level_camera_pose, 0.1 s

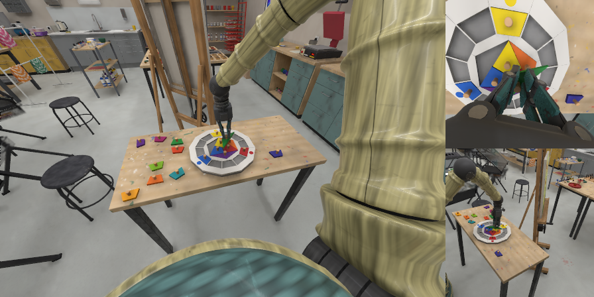R 15 453 600, 12 99 -6, 99 -12 9, 13. Base. Head -21 43. Camera 1349, 0 68 73, 100 0 0
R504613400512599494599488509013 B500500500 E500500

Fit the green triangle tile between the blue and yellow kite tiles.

R493613400514599495597487519000 E501500
